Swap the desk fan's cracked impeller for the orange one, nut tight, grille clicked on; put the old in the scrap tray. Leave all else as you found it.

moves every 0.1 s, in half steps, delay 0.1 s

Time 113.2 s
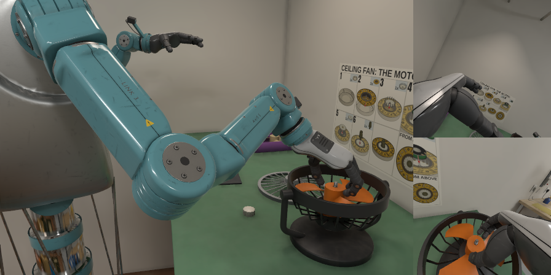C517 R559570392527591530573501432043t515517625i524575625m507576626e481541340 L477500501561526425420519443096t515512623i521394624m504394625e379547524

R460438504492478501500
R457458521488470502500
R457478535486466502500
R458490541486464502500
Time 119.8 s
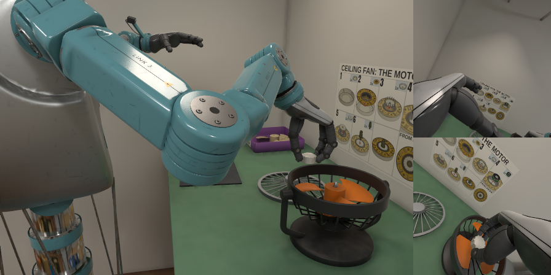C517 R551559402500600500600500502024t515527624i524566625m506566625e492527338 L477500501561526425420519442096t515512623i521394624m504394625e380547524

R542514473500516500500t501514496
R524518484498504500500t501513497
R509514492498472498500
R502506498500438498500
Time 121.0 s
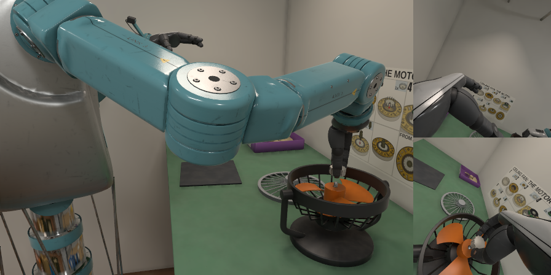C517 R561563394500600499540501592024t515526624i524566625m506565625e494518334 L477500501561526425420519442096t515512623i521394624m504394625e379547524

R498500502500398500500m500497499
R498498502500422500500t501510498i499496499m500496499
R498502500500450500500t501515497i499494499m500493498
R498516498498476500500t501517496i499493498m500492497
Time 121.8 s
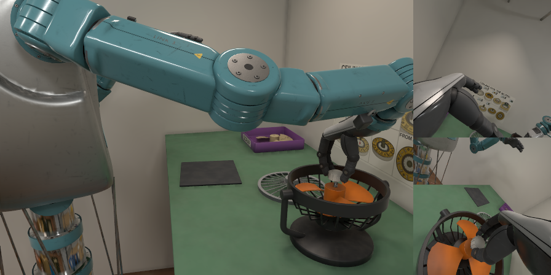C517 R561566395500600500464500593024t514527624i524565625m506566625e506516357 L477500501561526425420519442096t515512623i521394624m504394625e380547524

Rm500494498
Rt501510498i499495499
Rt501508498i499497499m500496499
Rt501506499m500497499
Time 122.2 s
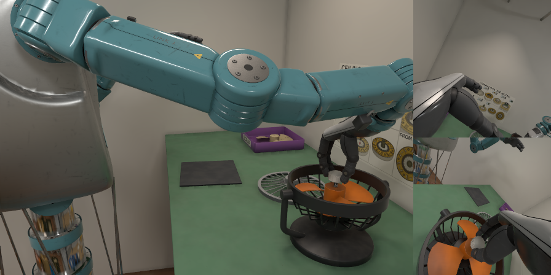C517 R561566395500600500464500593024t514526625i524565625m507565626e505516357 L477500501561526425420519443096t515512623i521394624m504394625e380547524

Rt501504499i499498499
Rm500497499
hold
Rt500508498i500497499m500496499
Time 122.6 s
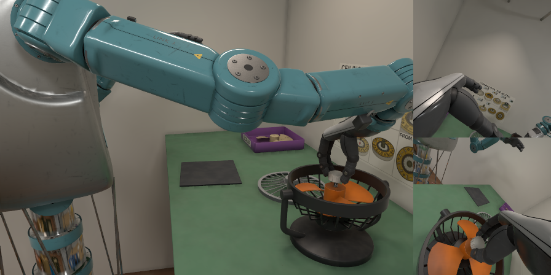C517 R561566394500600500464500593025t515525625i523566625m507565626e505516357 L477500501561526425420519443096t515512623i521394624m504394625e380547524

Rt501511497i500496499m500495498
R502502500t501512497i499495499m500494498
R502504500i499494499
R500506500t501513497
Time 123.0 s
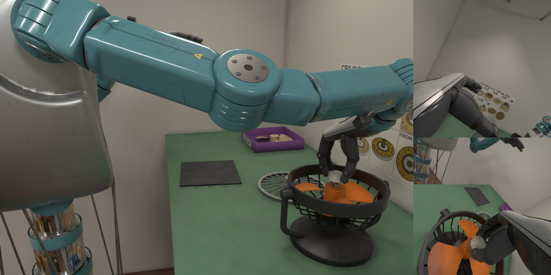C517 R561566394500600500464500593024t515526624i524566625m507566626e506516357 L477500501561526425420519443096t515512623i521394624m504394625e380547524

R500506500t501512497
R500508500
R500510500t500511498
R500510500t500510498
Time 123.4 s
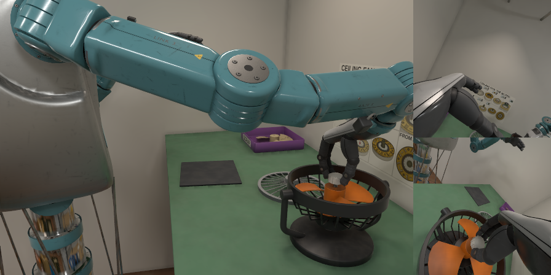C517 R561567394500600500464500593024t515526624i524566625m507565626e506516357 L477500501561526425420519443096t515512623i521394624m504394625e380547524

R500506500i499495498
Rt501509498i499496499m500495498
Rt501508498i499497499m500496498
Rm500496499
Rt501509498
Rt501511498i500496499m500495499
Rt501512497i500495499
hold
R500502500500510500500t501510498i499496499e495502481
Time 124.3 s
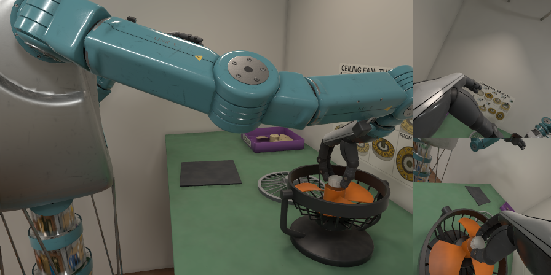C517 R561569394500600500464500593024t514526624i524565625m507565626e505516358 L477500501561526425420519442096t515512623i521394624m504394625e380547524

R500502500500538500500t501509498
R500502498500566500500m499496498
R502502498500590500500t501508498i499497499
R502502498500600500500t502509498
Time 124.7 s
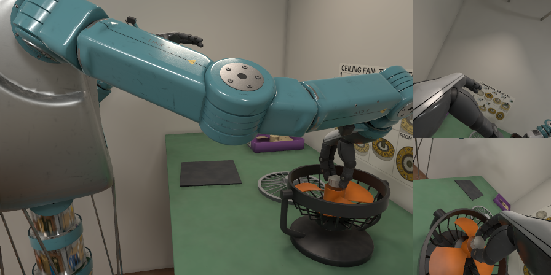C517 R561569394500600500482500598024t514526624i524565625m507565626e501519348 L477500501561526425420519443096t515512623i521394624m504394625e380547524

R500502498502600498500t502510498i499495499m500495499
R500502498502596498500t502513497i499493498m500493498
R498502500502594500500t501514497e471512468
R500502500502596500500t501513497e475540496
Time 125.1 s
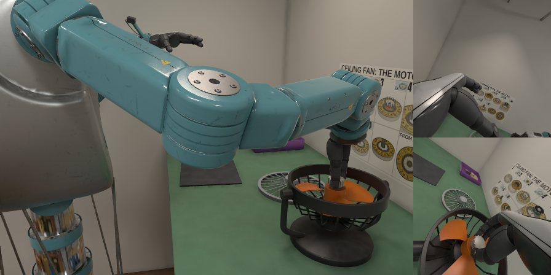C517 R561569394500600499556501583024t515527624i524566625m506566626e492518331 L477500501561526425420519443096t515512623i521394624m504394625e380547524

R500502498500600500500t502512497
R500502498500604500500t502511498i499494499
R500502498500608500500t502510498i499494499m500494498
R500502498500608498500
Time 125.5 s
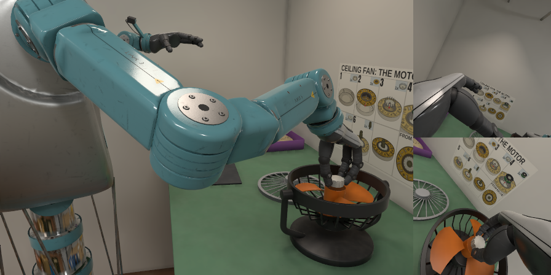C517 R561569394499600500596501526024t515527624i524566625m506566626e489526333 L477500501561526425420519442096t515512623i521394624m504394625e380547524

R500500498498590498500t501508498i499495498m500495498
R500500500498562500500t501507499i499496499m500495499
R500500500498534500500m500496499
R498500498
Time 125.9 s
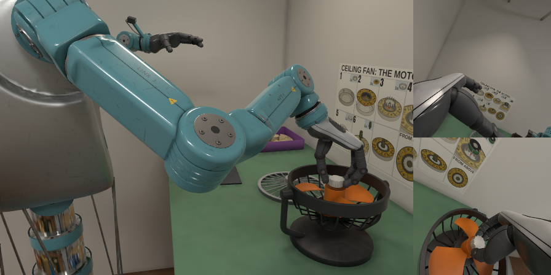C517 R561569394500600500595500468024t515526624i524566625m507566625e492534347 L477500501561526425420519442096t515512623i521394624m504394625e380547524

Rt501507498
Rt501505499i499497499m500497499
Rt501504499
Rt500502500i500499500m500499500
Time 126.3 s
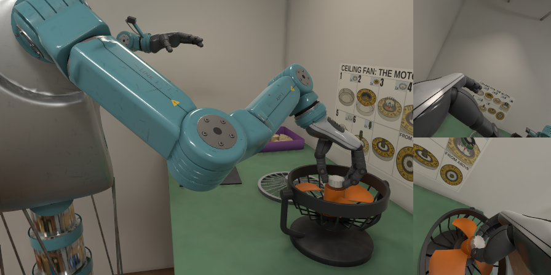C517 R561569394500600500591500459025t515526624i524566625m507566626e492535348 L477500501561526425420519442096t515512623i521394624m504394625e380547524

R500502500500496500500t499500500i501500500m499500500
R500502500500474500500t500499500i500501500m500501500
R500502500500446500500t500498500i500502500m500502500
R500500500500420500500t500498500i499502500m501503500
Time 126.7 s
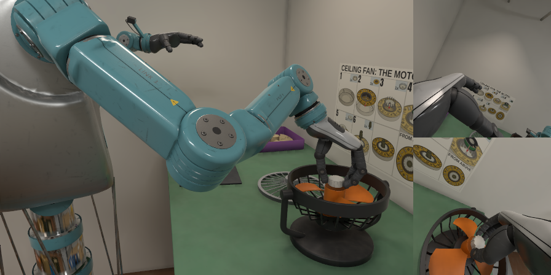C517 R561569394500600499594500466027t515525625i525567625m506567626e492534346 L477500501561526425420519442096t515512623i521394624m504394625e380547524

R500500500502404502500t500496500i500504500m500504500
R500498502502398502500t500497500m500504500
R500498502502398500500t500499500i500502500
R502498502502402500500m500501499
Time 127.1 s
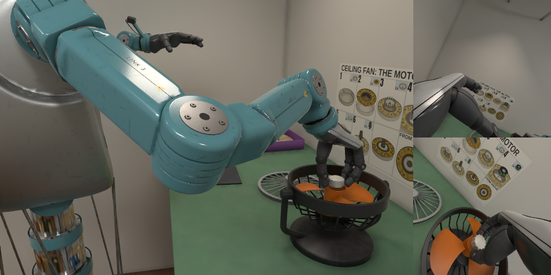C517 R561570394499600499595501530035t515521625i524571625m507571626e489527333 L477500501561526425420519443096t515512623i521394624m504394625e380547524

R504498499502406500500
R504498499502406500500
R502498500502404500500
R500500502500400500500
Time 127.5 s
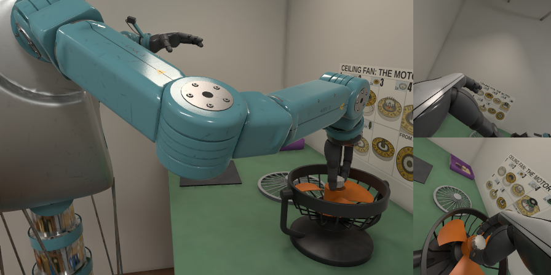C517 R561569394500600499554501584035t515522625i524572625m507572625e491522333 L477500501561526425420519442096t515512623i521394624m504394625e380547524

R501500504500396500500
R501498504500402500500
R501498504500426500500
R500498500500454500500
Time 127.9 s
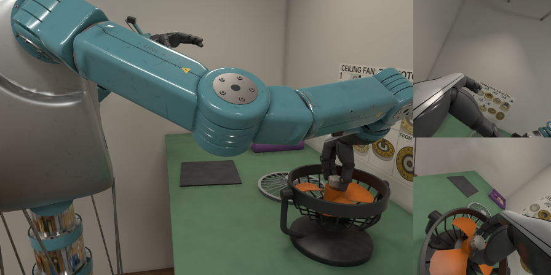C517 R561569394500600500485500599035t515522625i524572625m507572625e502520350 L477500501561526425420519442096t515512623i521394624m504394625e380547524

R498500498498478500500
hold
R500500500
hold
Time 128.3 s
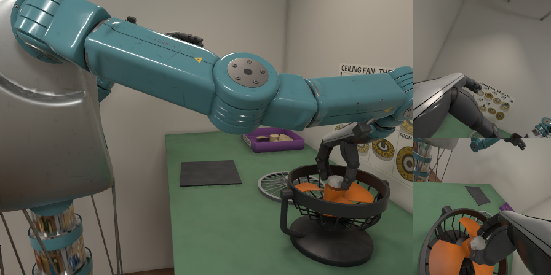C517 R561569394500600500464500593035t515522625i524572625m507572625e505517358 L477500501561526425420519442096t515512623i521394624m504394625e380547524

hold
Rt500502500i500498500m500499500
R500500500500502500500t500506500i500495500m500495500
Ri500495500
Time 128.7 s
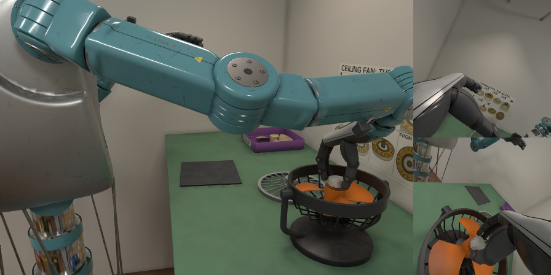C517 R561569395500600500464500593033t515523625i524570625m507571625e505517358 L477500501561526425420519442096t515512623i521394624m504394625e380547524

R500502500500508500500t500501500i500496500m500495500
R500502500500534500500t500507498i499498499m500499499
R500502500500562500500t501515496i499495498m499496498
R500500498500586500500t502519495i499493498m499495498e450522403
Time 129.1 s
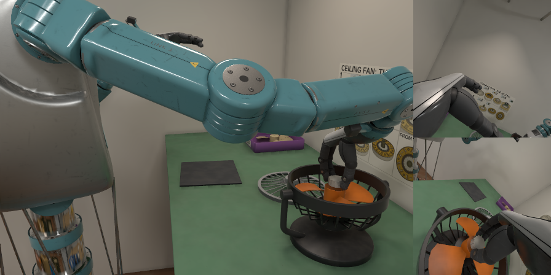C517 R561569394500600499481501598026t514525624i524566625m507567625e503519354 L477500501561526425420519443096t515512623i521394624m504394625e380547524

R500498500502598500500t503521494i499491498m499493498
R498498502502600500500t504521493i498489497m500492497
R499498504502596500500t503521494i498488497m500491497e461504444
R499498504502596500500t504519494i498489497e469518471
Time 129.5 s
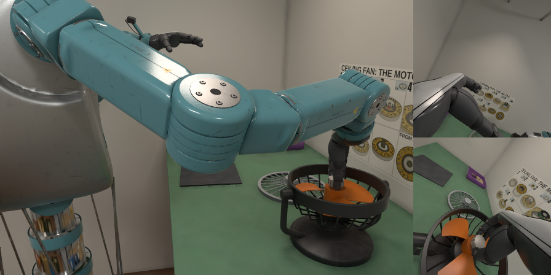C517 R561569394500600499548501588023t514528624i524567625m506566624e493522335 L477500501561526425420519443096t515512623i521394624m504394625e379547524

R501498504502596500500t504518495m500492498
R501498504502600500500t504516496i499492498m500494498
R501498504502604498500t504514496i499493498m500495498
R500498502500606498500t504513497i499494499m500496499
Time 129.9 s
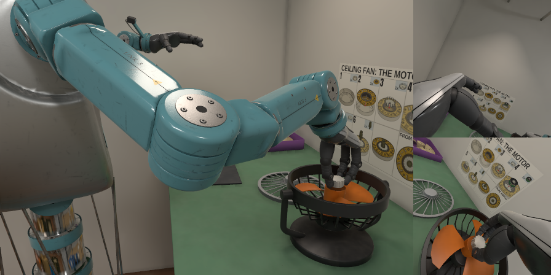C517 R561569394500600500593500536024t513527624i524566625m506566625e489526332 L477500501561526425420519443096t515512623i521394624m504394625e380547524

R502498502500606500500t504511498
R503498504500590500500t504510498m500497499
R503498504498564500500t504510498i499495499
R500498502498536500500t504509498i499497499m500498499
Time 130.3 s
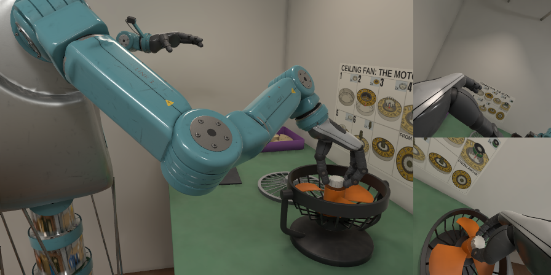C517 R561569394500600501595500469024t514526624i524566625m506566625e490534345 L477500501561526425420519442096t515512623i521394624m504394625e380547524

R500498502t504507498m500499499
Rt504506499i499497499
hold
Rt504510498i499495499m500497499
Rt501505499i500498499m500498499
R502498502500498502500t499500500i500501500m500501500
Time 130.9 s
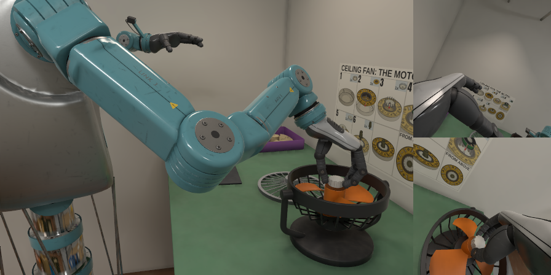C517 R561569394501600500592499460025t515526624i524566625m506566625e491536349 L477500501561526425420519443096t515512623i521394624m504394625e380547524

R502498502500478502500t500499500
R502498502500450500500t500498500i500502500m500502500
R500502500500422500500t501498500i500503500m500502500
R498502498498406500500t500497500i500504500m500504500
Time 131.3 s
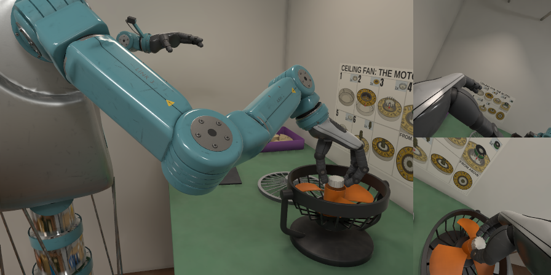C517 R561569395500600500599500483029t514524625i524568625m506568625e491535345 L477500501561526425420519443096t515512623i521394624m504394625e379547524

R498500498500396502500m500502500
R500500498500394502500i500502500m500501500
R502500498502398500500t501500500m500501500
R502500498502404500500
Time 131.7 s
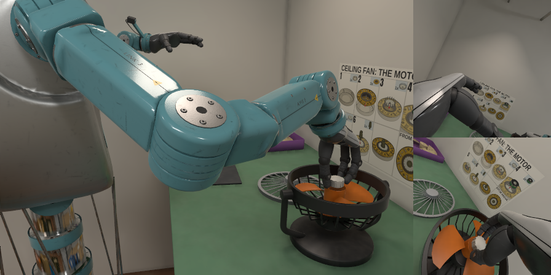C517 R561569395500600499584501554035t514521625i524572625m506571625e489526332 L477500501561526425420519443096t515512623i521394624m504394625e379547524

R502500498500406502500
R502502500500404502500
R502502502500400500500
R500500502500396500500
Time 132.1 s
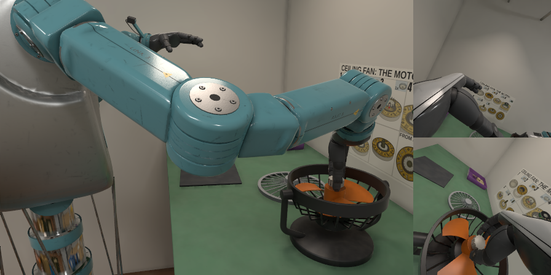C517 R561570394500600499530501595035t515522625i524572625m506572625e493523336 L477500501561526425420519442096t515512623i521394624m504394625e379547524

R498500500500402500500
R498500502500426500500
R498498500500454500500
R500498498498478500500
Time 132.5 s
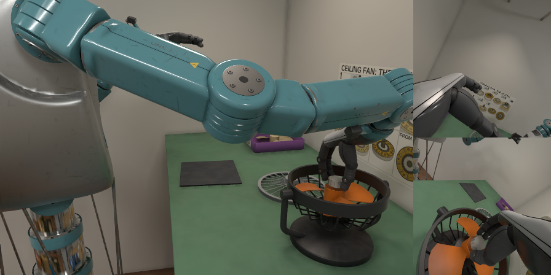C517 R561570395500600501470499595035t515522625i524572625m506572625e503519354 L477500501561526425420519442096t515512623i521394624m504394625e380547524

hold
hold
R500502500
hold
Rt500502500i500499500
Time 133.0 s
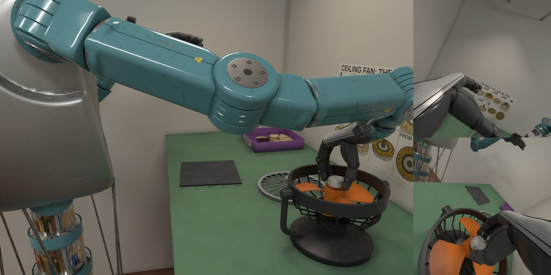C517 R561569394500600500464500593035t515522625i524572625m506572625e505517358 L477500501561526425420519443096t515512623i521394624m504394625e379547524

Rt500506500i500495500m501496501
hold
R500500500500502500500t500501500i500495500m500495500
R500500500500504500500t500505499i500499500m500499499
R500500500500526500500t501511497i499496499m500497498e485510460
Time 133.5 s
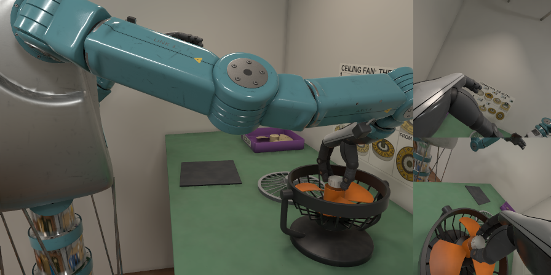C517 R561569394500600500465500594028t515525625i524567626m507568626e505517358 L477500501561526425420519443096t515512623i521394624m504394625e380547524

R500502500500554500500t502516496i499494498m500495498
R498502500500580500500
R500500500500596500500t502516496i499493498m499494498
R500500500502600500500t503518495i499492498m499493498
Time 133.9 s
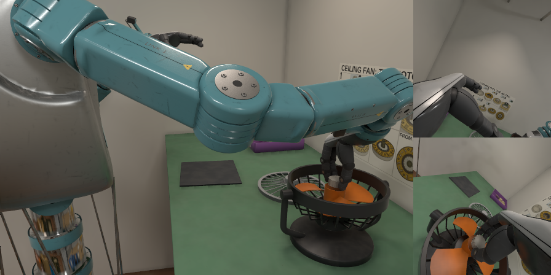C517 R561570394500600499499501600025t514527624i524567625m507567624e499521345 L477500501561526425420519443096t515512623i521394624m504394625e379547524

R498500502502598500500t503519494
R498500502502596500500t503518495e465510459
R498500502502596500500t503517495
R500500502502598500500t503516496m500494498
